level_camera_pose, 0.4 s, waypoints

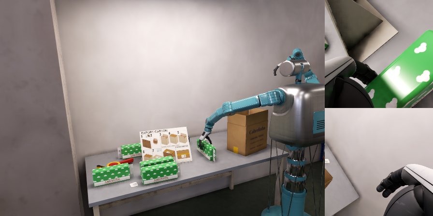R 1075 170 2022, -6 100 7, -66 -9 75, 78, tips 15 0 124, 21 93 125, 4 93 125. L 356 754 1846, 33 94 10, 90 -34 27, 83, tips 15 3 124, 22 -96 125, 4 -96 125. Base. Camera 1607, -1 21 98, 100 5 0
R769542756494600507434491575078t500500500i500500500m500500500 L589689712533594510590466527083t500500500i500500500m500500500 B500500500

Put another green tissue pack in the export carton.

R769542756494600507435491575078i500499500m500499500 L589688712533594509590466526054t500484500i500516500m500515500
